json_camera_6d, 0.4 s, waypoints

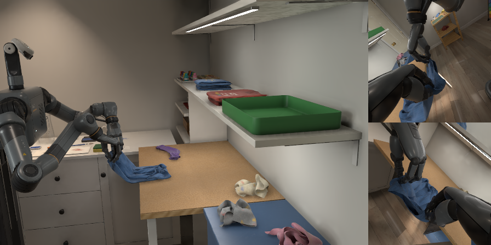R -342 170 1577, 3 97 22, 89 -13 43, 0, tips 16 46 122, 24 57 124, 6 58 125, -13 51 121. L -359 137 1718, 4 97 22, -41 -19 89, 1, tips 16 -51 121, 25 -66 125, 6 -70 123, -14 -64 121. Base. Camera 1463, -4 -97 -22
{"right": {"position": [-0.342, 0.170, 1.577], "rotation": [-0.445, -0.187, 0.876, 0.895, -0.129, 0.428], "gripper": 0.000, "thumb": [0.016, 0.046, 0.122], "index": [0.024, 0.057, 0.124], "middle": [0.006, 0.058, 0.125], "ring": [-0.013, 0.051, 0.121]}, "left": {"position": [-0.359, 0.137, 1.718], "rotation": [-0.911, 0.131, -0.391, -0.410, -0.186, 0.893], "gripper": 0.001, "thumb": [0.016, -0.051, 0.121], "index": [0.025, -0.066, 0.125], "middle": [0.006, -0.070, 0.123], "ring": [-0.014, -0.064, 0.121]}, "base": [0.000, 0.000, 0.000]}

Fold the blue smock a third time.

{"right": {"position": [-0.342, 0.170, 1.577], "rotation": [-0.445, -0.186, 0.876, 0.895, -0.129, 0.427], "gripper": 0.000, "thumb": [0.021, 0.073, 0.108], "index": [0.023, 0.040, 0.117], "middle": [0.006, 0.046, 0.120], "ring": [-0.013, 0.051, 0.121]}, "left": {"position": [-0.359, 0.137, 1.718], "rotation": [-0.911, 0.131, -0.391, -0.410, -0.187, 0.893], "gripper": 0.000, "thumb": [0.021, -0.074, 0.109], "index": [0.023, -0.047, 0.119], "middle": [0.006, -0.065, 0.122], "ring": [-0.014, -0.063, 0.121]}, "base": [0.007, 0.000, 0.000]}
